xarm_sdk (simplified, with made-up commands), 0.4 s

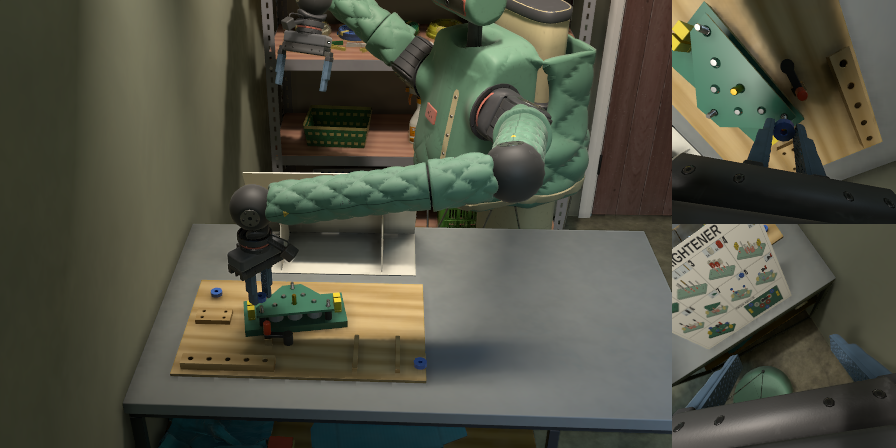R 550 -21 328, 33 27 -90, 64 -77 0, 110. L 864 448 101, 0 0 -100, 95 31 0, 24. Base. Camera 1322 1781 1140, -36 -77 -53, -90 44 -2
right.set_servo_cartesian([550.4, -21.4, 328.5, 179.8, -25.6, 40.0])
right.set_gripper_position(850)
left.set_servo_cartesian([863.8, 448.0, 100.9, -179.9, 0.0, 108.0])
left.set_gripper_position(189)
base.move(0.0, 0.0, 0.0)

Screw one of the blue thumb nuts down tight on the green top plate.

right.set_servo_cartesian([549.3, -21.2, 329.1, 179.8, -25.6, 40.0])
left.set_servo_cartesian([863.0, 448.4, 98.2, -179.8, 0.0, 108.2])
left.set_gripper_position(164)
